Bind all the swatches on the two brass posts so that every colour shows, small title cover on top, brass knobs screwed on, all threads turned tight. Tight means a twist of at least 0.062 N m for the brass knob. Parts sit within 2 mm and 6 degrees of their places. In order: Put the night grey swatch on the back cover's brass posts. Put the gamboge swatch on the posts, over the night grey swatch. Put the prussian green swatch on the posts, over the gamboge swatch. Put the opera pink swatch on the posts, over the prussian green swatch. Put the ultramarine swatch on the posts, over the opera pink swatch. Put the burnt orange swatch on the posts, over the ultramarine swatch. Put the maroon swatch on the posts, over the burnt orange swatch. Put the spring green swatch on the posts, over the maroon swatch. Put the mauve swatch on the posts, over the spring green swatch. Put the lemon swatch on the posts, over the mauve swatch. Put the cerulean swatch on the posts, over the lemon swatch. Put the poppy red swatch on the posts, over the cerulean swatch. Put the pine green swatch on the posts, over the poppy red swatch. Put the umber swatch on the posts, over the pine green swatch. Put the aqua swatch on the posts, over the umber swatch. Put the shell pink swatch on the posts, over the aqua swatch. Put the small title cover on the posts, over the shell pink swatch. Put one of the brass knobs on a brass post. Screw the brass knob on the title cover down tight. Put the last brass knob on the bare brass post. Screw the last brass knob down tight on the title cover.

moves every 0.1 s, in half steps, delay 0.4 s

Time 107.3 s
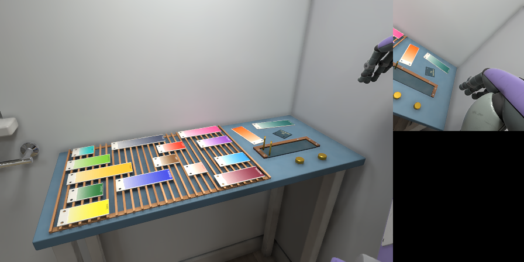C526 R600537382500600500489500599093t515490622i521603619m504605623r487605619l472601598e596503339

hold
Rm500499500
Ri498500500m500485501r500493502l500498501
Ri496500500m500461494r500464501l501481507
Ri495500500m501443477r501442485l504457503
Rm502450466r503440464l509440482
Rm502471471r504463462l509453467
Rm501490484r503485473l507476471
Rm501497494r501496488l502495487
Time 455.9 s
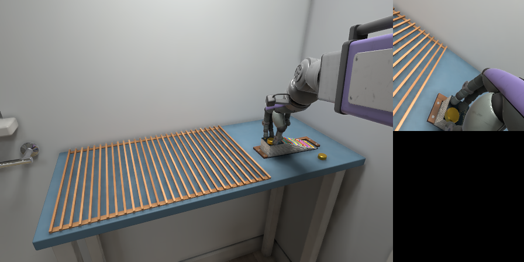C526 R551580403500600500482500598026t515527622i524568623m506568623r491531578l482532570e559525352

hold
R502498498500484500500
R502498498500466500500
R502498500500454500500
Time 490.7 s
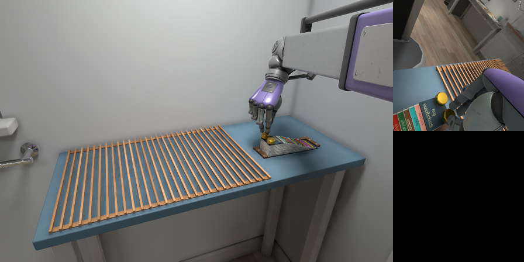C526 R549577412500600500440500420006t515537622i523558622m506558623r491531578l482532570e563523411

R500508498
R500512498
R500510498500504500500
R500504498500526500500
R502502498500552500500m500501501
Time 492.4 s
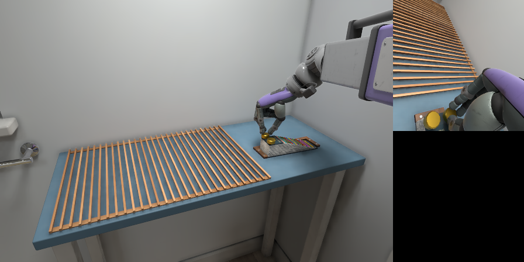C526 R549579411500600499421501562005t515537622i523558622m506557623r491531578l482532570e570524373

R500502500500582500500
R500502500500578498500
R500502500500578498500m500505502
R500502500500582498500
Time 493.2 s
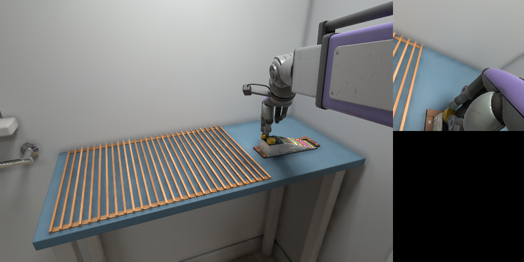C526 R549579411500600499529501596005t515537622i523558622m506557623r491531578l482532570e547523359

R500504500500614498500m501505502
R500504500500616498500
R500504500498616500500
R500504500498612500500
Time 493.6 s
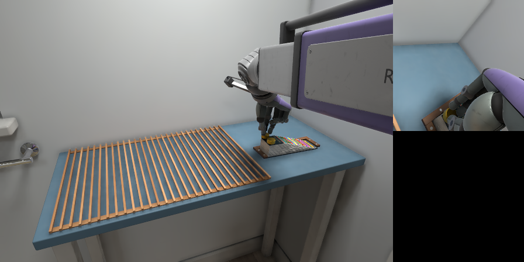C526 R549579411499600500583501556006t515537622i523558622m506558623r491531578l482532570e533524368

R502506502498596500500m500505502
R502506502498576500500
R502504500500546502500
R500502498500520502500
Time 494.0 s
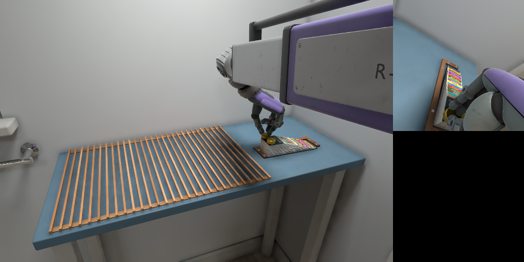C526 R548579411500600501600500492006t515537622i523558622m507558623r491531578l482532570e526524383

R500496498
R500488498
R502488498m500504501
Rm500498499
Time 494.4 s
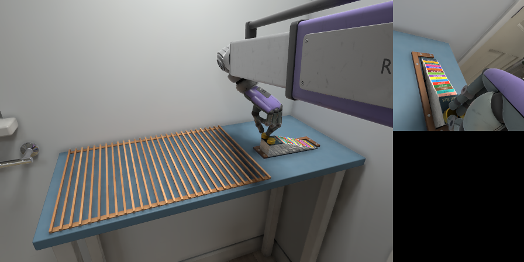C526 R548579412500600500586500450006t515537622i523558622m506558623r491531578l482532570e527525398

Rm500496498
hold
hold
R500498498500474500500
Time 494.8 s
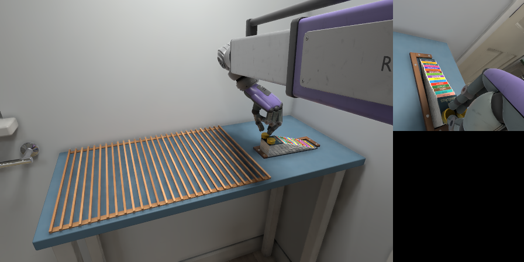C526 R548577412500600500586500449008t515537622i523558622m507563625r491531578l482532570e527523398

R501496496500442500500
R501496496500410500500
R501496494500392500500
R501496496502380500500
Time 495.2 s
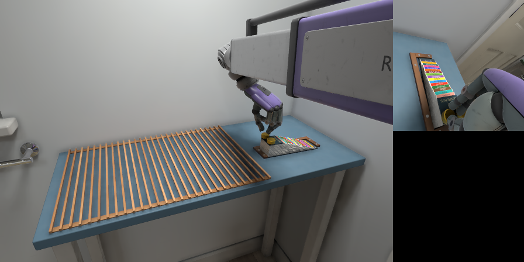C526 R548577412500600500587500450006t515537622i523558622m507559623r491531578l482532570e527523398

R501496496502376500500
R504496499502378500500
R504496499502378500500
R504496499502384500500
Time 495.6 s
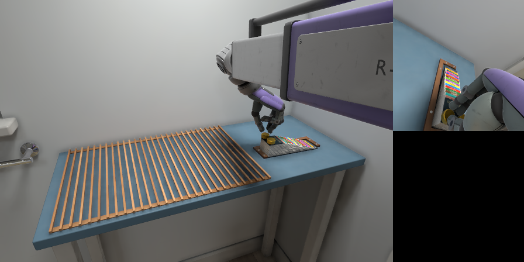C526 R548577411500600499600500508006t515537622i523558622m507559623r491531578l482532570e526523384

R504498499504392501500
R502498498504402503500
R502498500502410502500
R502498500502414502500
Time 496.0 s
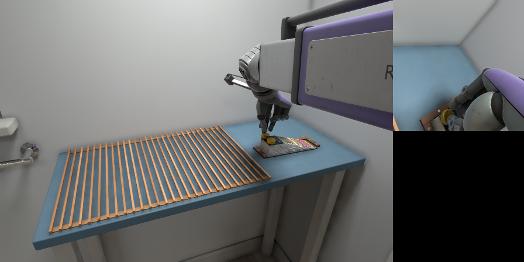C526 R549577411500600499562501578006t515537622i523558622m507559623r491531578l482532570e536522365

R502498500502414502500
R502498498502408502500
R502496500502402502500
R504498501500390502500
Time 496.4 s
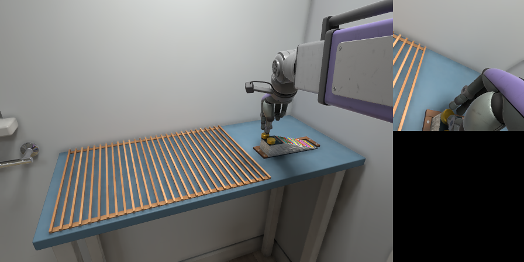C526 R549577411501600499502501600006t515537622i523558622m507559623r491531578l482532570e551522359

R504498501500382502500
R504498501500376502500
R502498502500378502500
R502498502498376502500
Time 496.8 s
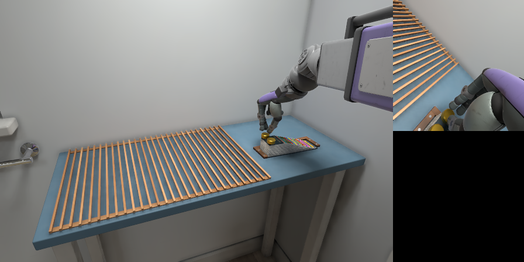C526 R549577411501600500436501577006t515537622i523558622m507559623r491531578l482532570e567522368

R500498502498376502500
R500498502498376502500
R500498502498380502500
R498498502498394500500
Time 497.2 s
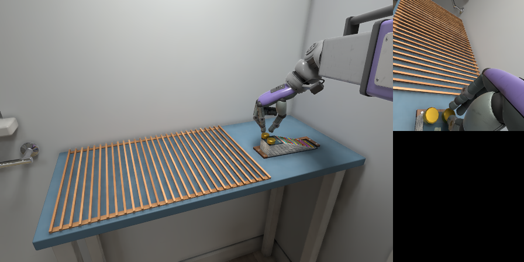C526 R549577411501600501401501516006t515537622i523558622m507559623r491531578l482532570e574522382

R500498500496418499500
R500498498498452500500
R500498498498478500500
hold
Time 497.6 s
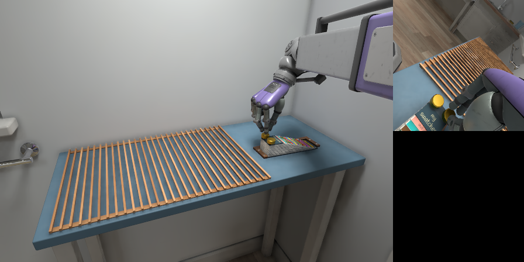C526 R549578412500600501426501433006t515537622i523558622m507559623r491531578l482532570e566523407

R500498500
hold
R500500498
R500506498
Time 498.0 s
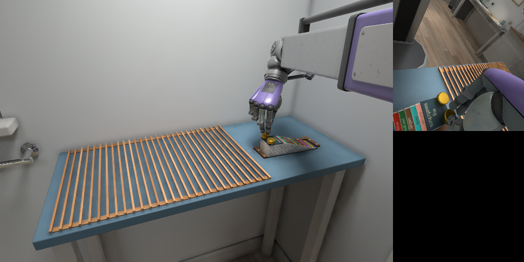C526 R549578412500600500442500418006t515537622i523558622m507559623r491531578l482532570e561524411

R500510498
R500510498
R500506498500514500500
R502504500500538500500
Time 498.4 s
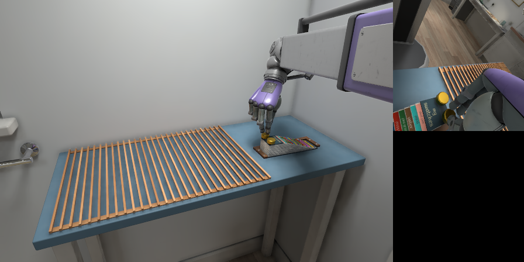C526 R549578412500600500442500419006t515537622i523558622m507559623r491531578l482532570e561524412

R502502500500568500500
R502502498502592500500
R503502496502608500500m499500501
R503502496500616500500
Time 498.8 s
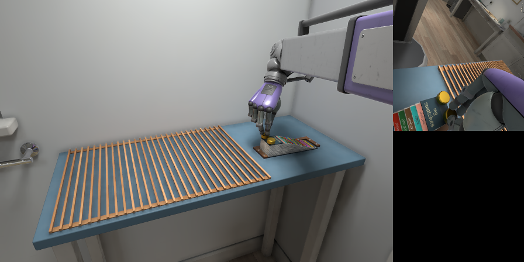C526 R549579412500600500434500425006t515537622i523558622m507558622r491531578l482532570e563525410

R503502496500616500500
R503502496500616500500
R503502496502616500500
R502502498502614500500m501501501
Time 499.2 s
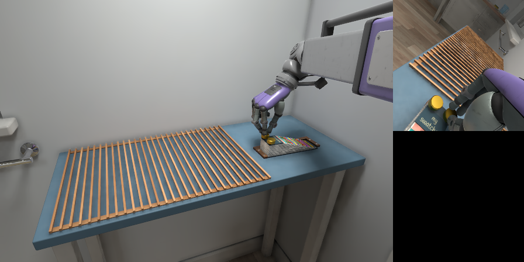C526 R549579411500600500404500472006t515537622i523558622m506558622r491531578l482532570e571525401

R500502498502614500500
R498502498500610500500m501502501
R498502498500604500500
R498502498502594498500m500502502
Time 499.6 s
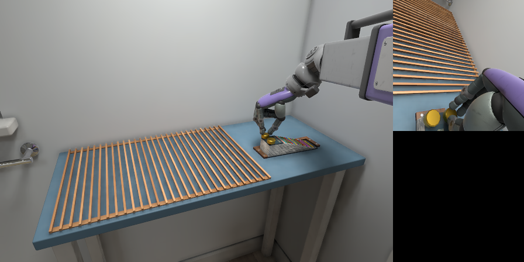C526 R549579411500600500412500547005t515537622i523558622m506557622r491531578l482532570e573524380

R498502498502586498500
R498502498502578500500
R500504498500576500500m500503501
R500504498500578500500
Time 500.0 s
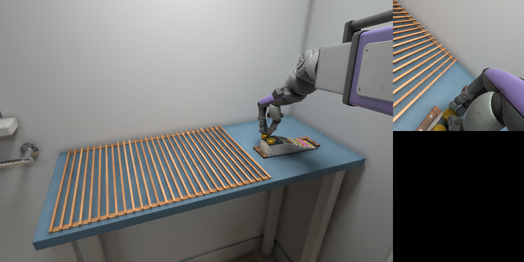C526 R549579411500600499464501593005t515537622i523558622m507557623r491531578l482532570e563524364

R500502500500586500500
R498502500500598500500
R498502500500606498500m500504501
R498504500498612498500
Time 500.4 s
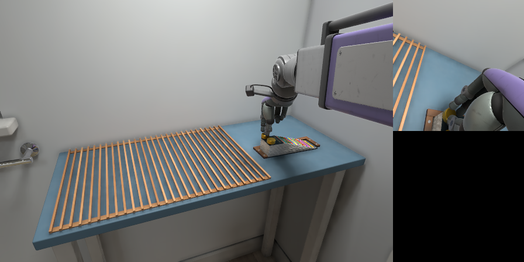C526 R549579411500600500516500599005t515537622i523558622m506557623r491531578l482532570e551524359

R498504500500604500500
R500504500500590500500
R500504500498564500500
R500504500498534500500
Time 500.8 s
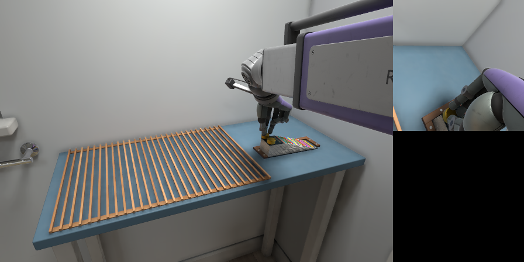C526 R549579411500600500573500569006t515537622i523558622m506558623r491531578l482532570e537524363

R500498500
R500490498m500503502
R502486498
Rm500499500
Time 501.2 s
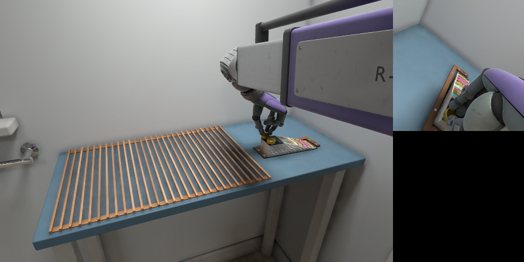C526 R548579411500600500597500522006t515537622i523558622m506558622r491531578l482532570e528524376

Rm500498499
Rm500498499
hold
R500498498500496500500
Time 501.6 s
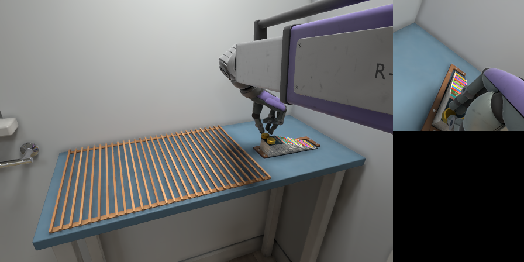C526 R548578411500600500598500520007t515537622i523558622m506561624r491531578l482532570e527523378

R500498498500474500500
R502496498500446500500
R504496499500414500500
R504496499500394500500
R504496499502388500500
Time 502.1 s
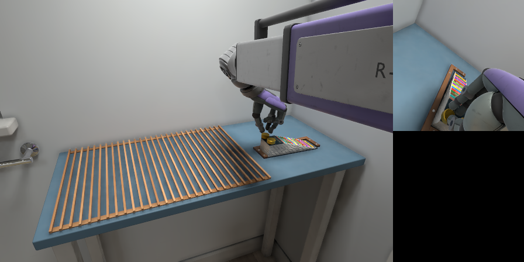C526 R548578411500600500597500526006t515537622i523558622m506559623r491531578l482532570e528523376

R504498499502390502500
R504498499502400502500
R502498498502410500500
R502498498502416500500
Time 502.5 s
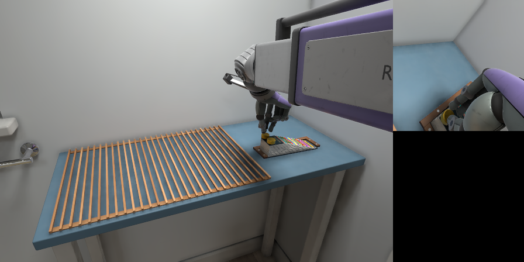C526 R549577411500600499562501579006t515537622i523558622m506559623r491531578l482532570e538522363

R502498498502418502500
R502498500502416502500
R502498500500412502500
R502500500500400502500
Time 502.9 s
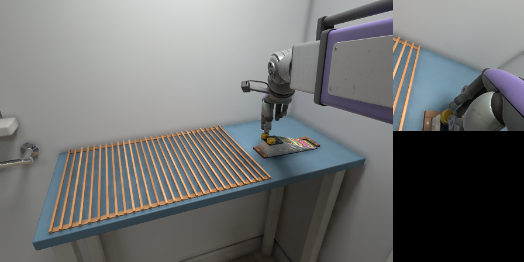C526 R549577411501600499511501599006t515537622i523558622m506559623r491531578l482532570e549522359

R502500500500392502500
R502500500499400504500
R502500500499420504500
R502500498500452502500
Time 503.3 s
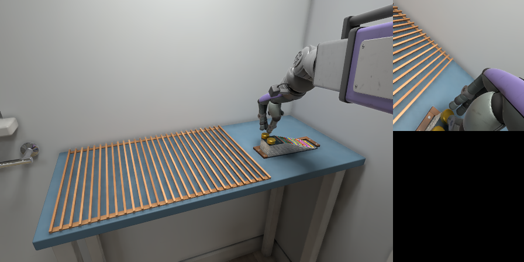C526 R549577411501600499447501585006t515537622i523558622m506559623r491531578l482532570e565522365

hold
hold
hold
R500504500
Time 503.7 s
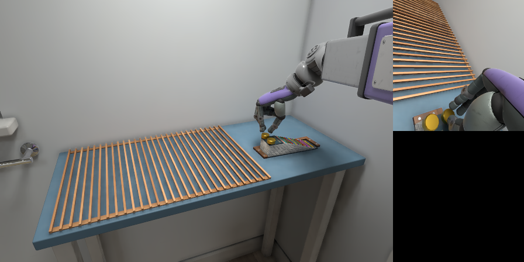C526 R549577411500600500412500547006t515537622i523558622m506559623r491531578l482532570e572523375

R500510498
R500512498
R500508498500502500500
R500504498500522500500m500499500
R500504498500546500500
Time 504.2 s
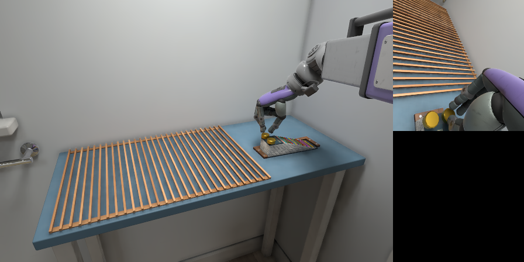C526 R549578411500600500410500544006t515537622i523558622m506559623r491531578l482532570e573523378

R500502498500572500500
R500502498500586500500
R498502498500592500500m500501500
R498504498500586500500
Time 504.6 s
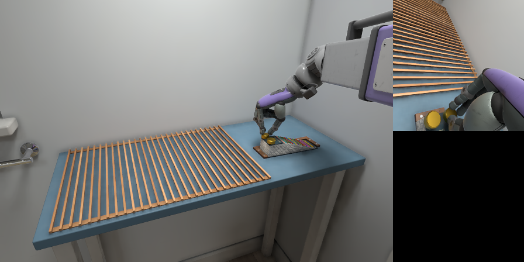C526 R549579411500600500412500547006t515537622i523558622m506558623r491531578l482532570e572524377

R498504498500568500500
R501504496500550500500m500502501
R501504496500528500500
R500504498500514500500m500502502
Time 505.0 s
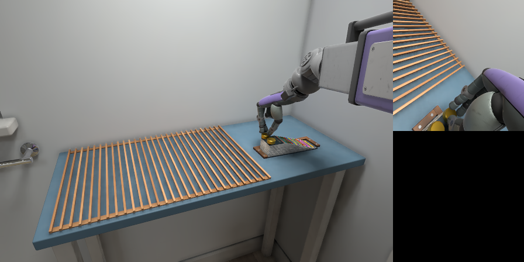C526 R549579411500600500448500585005t515537622i523558622m506557622r491531578l482532570e565524365

hold
hold
hold
R500504498500508500500m501503502
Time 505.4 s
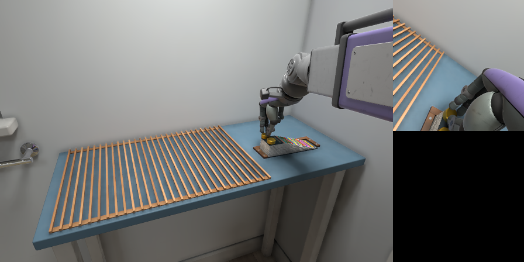C526 R549579411500600500482500598006t515537622i523558622m506558622r491531578l482532570e558524360

R500504498500520500500
R498504498498532500500
R498504498498536500500m500504501
R498506498498534500500
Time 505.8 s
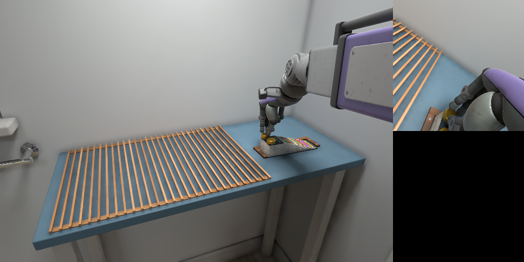C526 R549579411500600501485499599005t515537622i523558622m506557623r491531578l482532570e557524359

R500506498500528500500
R500504498500518500500
R500504498m500503502
hold
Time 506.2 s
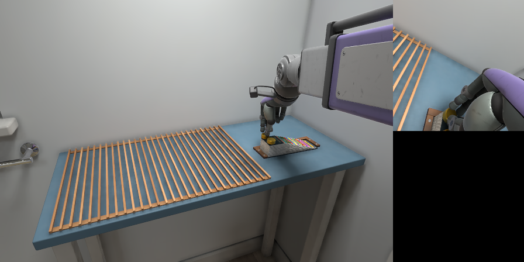C526 R549579411500600500504500600006t515537622i523558622m507558623r491531578l482532570e553524359

hold
R500504498498510500500
R500504498498520502500
R500504500500530502500
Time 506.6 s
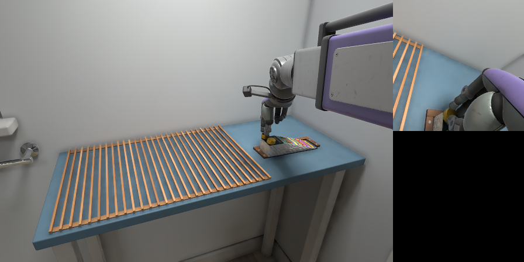C526 R549579411500600501514499599006t515537622i523558622m506558623r491531578l482532570e550524358

R500504500500536500500m500503502
R500506500500536500500
R500506498498530500500m500504502
R500506498498518500500
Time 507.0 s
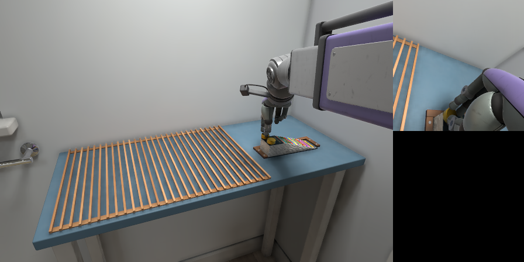C526 R549579411500600500525500597006t515537622i523558622m506558623r491531578l482532570e547524359

hold
hold
hold
R500506498500518502500
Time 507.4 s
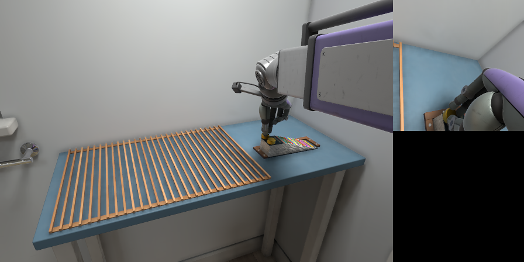C526 R549579411500600500543500590006t515537622i523558622m506557623r491531578l482532570e543524360

R500504498500534502500m501505501
R500506500500546500500
R500506500498544500500
R500504500498532500500
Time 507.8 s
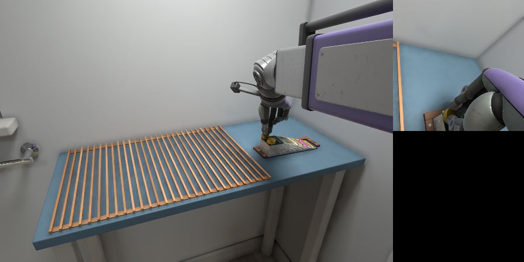C526 R549579411500600500545500590006t515537622i523558622m506558623r491531578l482532570e542524360

Rm500504502
hold
hold
Rm500503502
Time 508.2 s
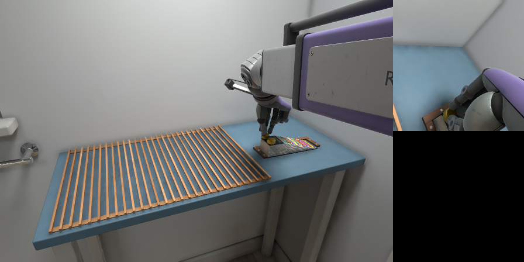C526 R548579411500600500569500573006t515537622i523558622m507559622r491531578l482532570e536524364

hold
Rm499503502
R500500498
R500494498
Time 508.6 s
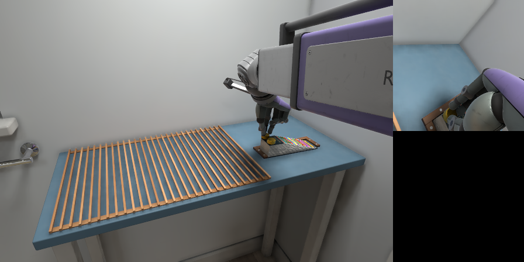C526 R548579411501600500570500571006t515537622i523558622m507559623r491531578l482532570e536524364

R502488498
R502488500m500501500
Rm501498499
Rm501497499
